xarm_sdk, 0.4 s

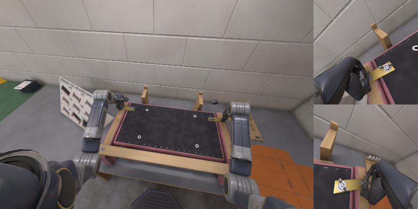R 592 -330 168, 0 0 -100, 88 -48 0, 3, tips 18 33 106, 19 59 107, 6 45 63, -10 43 56, -22 42 51. L 590 329 162, 1 0 -100, -100 -6 -1, 4, tips 18 -33 106, 19 -59 108, 7 -45 63, -10 -43 56, -22 -42 50. Base. Camera 111 13 769, 66 10 -75, 16 -99 0
right.set_servo_cartesian([592.2, -330.0, 168.5, 179.8, 0.0, 61.4])
right.set_gripper_position(30)
right.move_thumb(18.0, 33.4, 105.9)
right.move_index(18.5, 59.0, 107.3)
right.move_middle(6.4, 44.7, 62.7)
right.move_ring(-9.9, 42.8, 55.5)
right.move_little(-22.0, 42.1, 50.7)
left.set_servo_cartesian([590.5, 329.1, 162.1, -179.6, 0.1, -86.6])
left.set_gripper_position(33)
left.move_thumb(17.6, -33.1, 106.3)
left.move_index(18.5, -58.8, 107.7)
left.move_middle(6.5, -45.0, 62.5)
left.move_ring(-9.9, -43.1, 55.6)
left.move_little(-21.9, -42.0, 50.4)
base.move(0.0, 0.0, 0.0)

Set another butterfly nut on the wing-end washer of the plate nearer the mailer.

right.set_servo_cartesian([592.0, -330.1, 167.0, 180.1, -0.2, 78.4])
right.set_gripper_position(3)
right.move_thumb(18.2, 36.2, 104.2)
right.move_index(19.1, 54.4, 105.9)
right.move_middle(6.5, 44.7, 62.8)
right.move_ring(-10.0, 43.0, 55.3)
right.move_little(-21.6, 42.1, 50.7)
left.set_servo_cartesian([590.7, 327.5, 160.3, -179.7, 0.1, -86.7])
left.set_gripper_position(2)
left.move_thumb(19.2, -37.1, 104.4)
left.move_index(18.7, -55.0, 106.7)
left.move_ring(-10.1, -43.4, 55.5)
left.move_little(-21.5, -42.1, 50.3)
base.move(0.1, -0.1, 0.0)
